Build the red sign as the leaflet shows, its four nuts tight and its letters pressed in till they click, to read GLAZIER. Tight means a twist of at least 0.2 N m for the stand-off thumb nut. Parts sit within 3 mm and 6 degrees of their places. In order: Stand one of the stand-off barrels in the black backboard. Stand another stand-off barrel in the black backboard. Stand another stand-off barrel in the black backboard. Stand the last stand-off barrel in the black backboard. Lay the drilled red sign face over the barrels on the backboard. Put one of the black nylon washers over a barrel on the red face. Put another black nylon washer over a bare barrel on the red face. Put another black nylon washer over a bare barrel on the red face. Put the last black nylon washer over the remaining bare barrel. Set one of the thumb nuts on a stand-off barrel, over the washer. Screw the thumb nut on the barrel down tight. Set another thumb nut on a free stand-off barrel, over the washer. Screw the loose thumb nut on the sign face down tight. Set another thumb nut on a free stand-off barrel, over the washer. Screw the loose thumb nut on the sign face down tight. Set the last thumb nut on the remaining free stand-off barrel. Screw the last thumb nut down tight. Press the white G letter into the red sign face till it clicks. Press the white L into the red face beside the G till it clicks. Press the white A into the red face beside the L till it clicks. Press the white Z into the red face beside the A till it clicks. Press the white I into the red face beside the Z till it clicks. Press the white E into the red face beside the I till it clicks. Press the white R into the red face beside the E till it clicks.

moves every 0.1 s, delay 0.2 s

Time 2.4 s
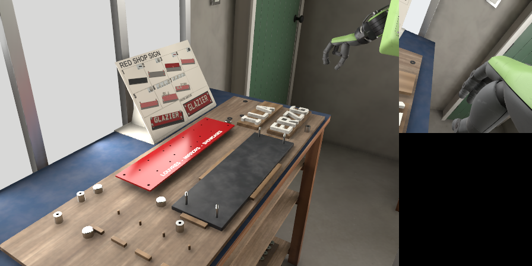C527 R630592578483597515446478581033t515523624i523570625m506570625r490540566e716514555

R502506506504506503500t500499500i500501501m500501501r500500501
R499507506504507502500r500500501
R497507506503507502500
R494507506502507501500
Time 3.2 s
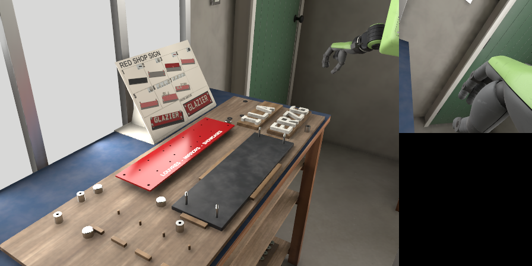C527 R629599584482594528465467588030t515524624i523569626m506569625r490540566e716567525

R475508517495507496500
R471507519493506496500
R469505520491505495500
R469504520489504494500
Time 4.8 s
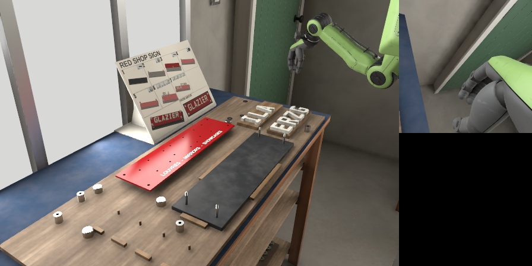C527 R601605601500600500478500597030t515524624i523569626m506569625r490540566e658586532

B458499536
B450498543
R501499498 B443497549
B439497552
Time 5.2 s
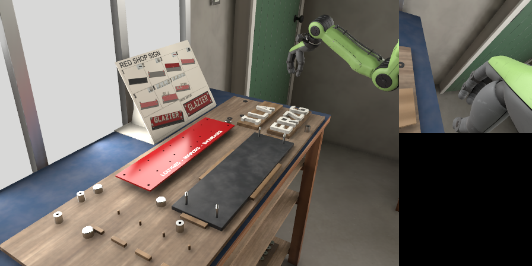C527 R599605587500600500469500595030t515524624i523569626m506569625r490540566e662586521

B437497553
R501499500500500500500 B438497553
B440497551
B446498546
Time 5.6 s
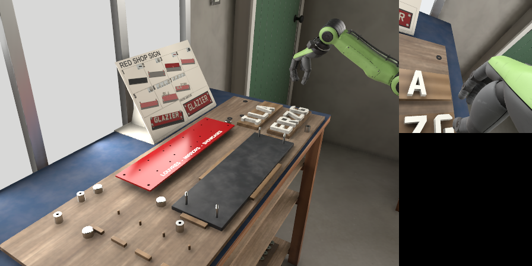C527 R597604559500600500454500589030t515524624i523569626m506569625r490540566e670586505

B454498539
B463499532
B474499522
B486499511
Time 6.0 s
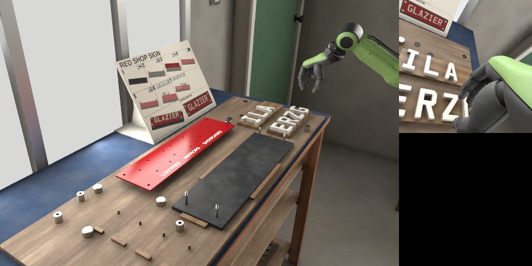C527 R599604537500600500442500581030t515524624i523569626m506569625r490540566e678586494

R498502501
hold
R499501501
hold
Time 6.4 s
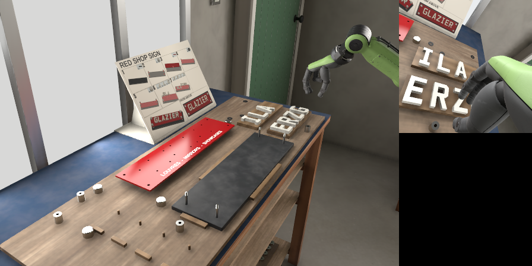C527 R601604532500600500440500580030t515524624i523569626m506569625r490540566e680586492

hold
hold
hold
hold
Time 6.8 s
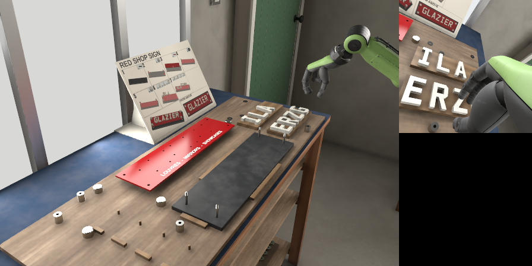C527 R600604532500600500440500580030t515524624i523569626m506569625r490540566e680586492

R500502500 B500500500
R500507500e500508500
R500515499e500517500
R500522500e500522500
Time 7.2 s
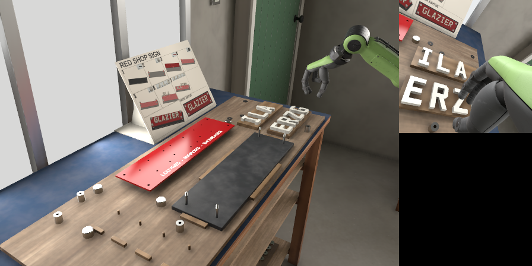C527 R600605532500600500440500580030t515524624i523569626m506569625r490540566e680586492

R500527500e502522499
R500525500e502521499
R500521499e500520500
R500519499e500520500
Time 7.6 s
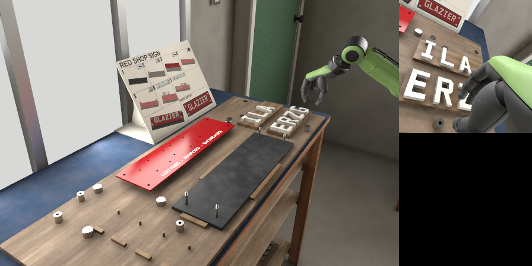C527 R600616532500600500440500580030t515524624i523569626m506569625r490540566e680597492

R500519500e500520500
R500518500e499520501
R500514500e498519502
R499507500e498512501
